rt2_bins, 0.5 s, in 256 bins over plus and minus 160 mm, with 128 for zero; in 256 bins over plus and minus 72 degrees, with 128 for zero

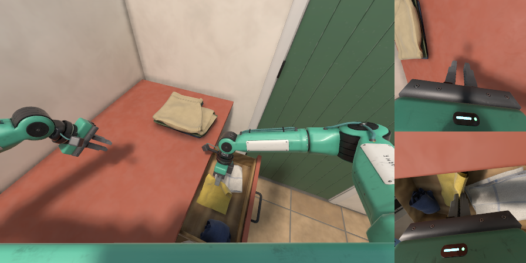R 435 -91 767, -35 15 -92, 85 -35 -38, 3. L 485 339 973, 31 -39 -87, -68 55 -49, 17. Base. Head 0 48. Camera 133 1 1443, 67 0 -75, 0 -100 0

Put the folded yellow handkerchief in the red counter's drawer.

0 135 126 120 134 144 128 255 128 128 128 128 128 128 216 128 128 128 128 128
